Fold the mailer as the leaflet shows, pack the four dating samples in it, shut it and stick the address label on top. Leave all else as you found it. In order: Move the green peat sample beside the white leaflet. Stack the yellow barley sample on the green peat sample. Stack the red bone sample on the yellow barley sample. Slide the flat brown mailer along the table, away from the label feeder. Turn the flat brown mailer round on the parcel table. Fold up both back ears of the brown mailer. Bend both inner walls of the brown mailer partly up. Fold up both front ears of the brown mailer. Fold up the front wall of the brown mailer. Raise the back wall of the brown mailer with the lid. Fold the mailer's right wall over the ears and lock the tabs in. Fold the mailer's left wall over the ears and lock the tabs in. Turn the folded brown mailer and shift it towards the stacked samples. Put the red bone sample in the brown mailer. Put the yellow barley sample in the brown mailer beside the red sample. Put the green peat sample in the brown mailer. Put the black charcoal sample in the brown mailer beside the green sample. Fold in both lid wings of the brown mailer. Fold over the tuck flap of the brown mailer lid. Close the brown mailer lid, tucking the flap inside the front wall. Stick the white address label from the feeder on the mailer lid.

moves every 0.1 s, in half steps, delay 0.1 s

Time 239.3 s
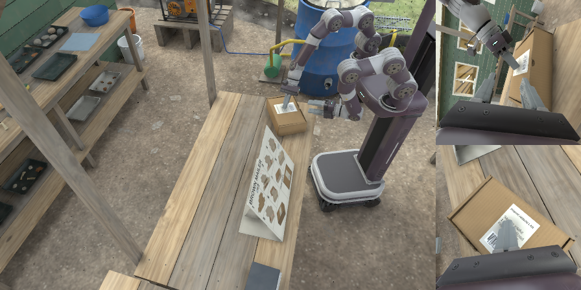C550 R569801565471581450413499549000e622698606 L598787550411514544517598503053e626716529

R509480505 L496470429496484503536
R530476507 L496482457497488501500
R555488512 L499492486
R544518511
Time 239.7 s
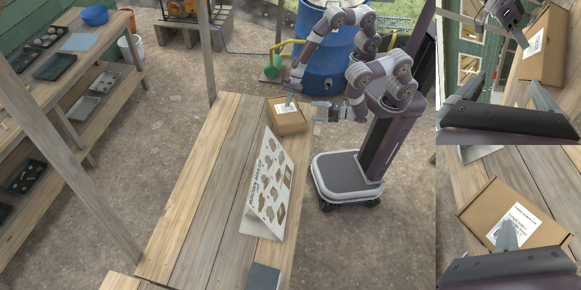C550 R575798566472582450413500549000e625694606 L598782537407514535516599503094e630709513

R518540505e495522493
R501534503
R499512502
R498486508
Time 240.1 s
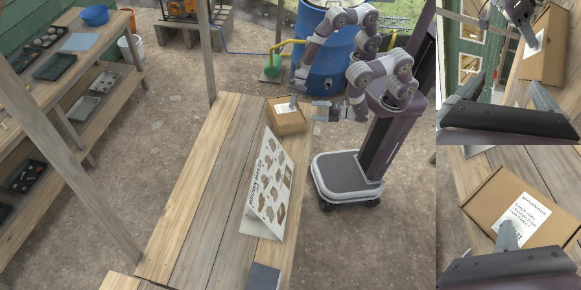C550 R579802567471582450413500549000e626695606 L598781537407514534516599503094e630709513

R496454516
R491432534
R491432554500500500540
R487442570500500500540 L498500504
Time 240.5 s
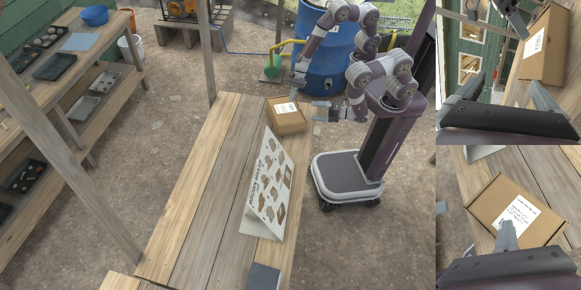C550 R578792572472582450413500549000e629688609 L598781537407514534516599503094e630709513

R485452578500500500540
R485460576498500499540
R488466568499500497540
R491474554501500498516
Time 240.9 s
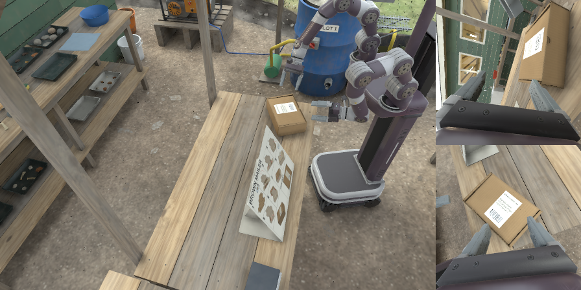C550 R576782587471581449413500549089e632680619 L598781537407514534516599503094e630709513

R491480541
R494488524
hold
hold
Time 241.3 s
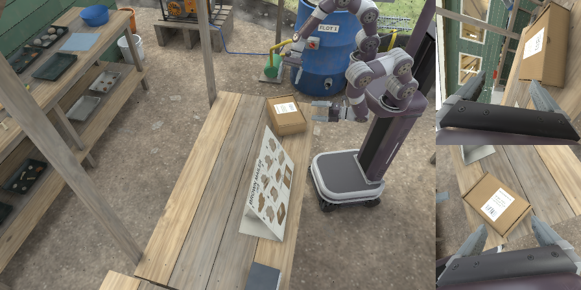C550 R575778594472582450413500549094e634678623 L598781537407514534516599503094e630709513

R496502503
hold
hold
hold
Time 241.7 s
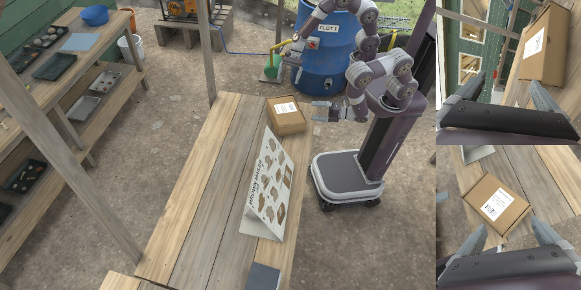C550 R575778594472582450413500549094e634678623 L598781537407514534516599503094e630709513

hold
hold
hold
hold
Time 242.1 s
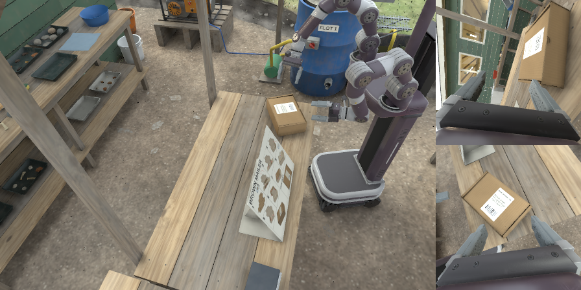C550 R575778594472582450413500549094e634678623 L598781537407514534516599503094e630709513

done
